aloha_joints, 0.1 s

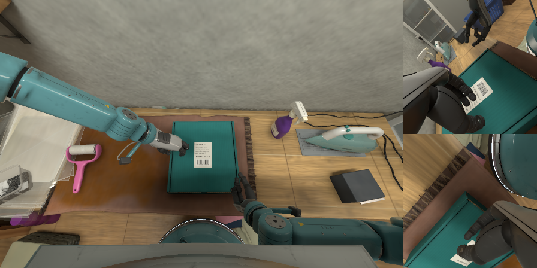R joints 36 45 -89 131 -25 -74 -79, 376 -130 158, 94 7 -34, -35 27 -90, 5, tips 15 33 124, 15 61 125, 6 44 74. L joints 120 28 -146 110 12 -2 57, 467 100 169, 1 0 -100, -1 100 0, 30, tips 15 -24 124, 21 -69 126, 4 -70 125. Torso joints 13. Base. Head 0 65. Camera 284 0 725, 42 0 -91, 0 -100 0
[2.102, 0.493, -2.557, 1.920, 0.206, -0.032, 0.994, 0.31, 0.015, -0.024, 0.124, 0.021, -0.069, 0.126, 0.004, -0.070, 0.125, 0.628, 0.787, -1.553, 2.291, -0.431, -1.283, -1.382, 0.05, 0.015, 0.033, 0.124, 0.015, 0.061, 0.125, 0.006, 0.044, 0.074, 0.013, 0.000, 0.000, 0.000, 0.002, 1.136]

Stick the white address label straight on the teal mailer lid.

[2.107, 0.491, -2.563, 1.921, 0.209, -0.027, 0.996, 0.31, 0.015, -0.024, 0.125, 0.021, -0.069, 0.125, 0.004, -0.070, 0.126, 0.628, 0.787, -1.552, 2.291, -0.430, -1.284, -1.382, 0.05, 0.015, 0.032, 0.124, 0.014, 0.062, 0.125, 0.006, 0.044, 0.073, 0.013, 0.000, 0.000, 0.000, 0.005, 1.136]
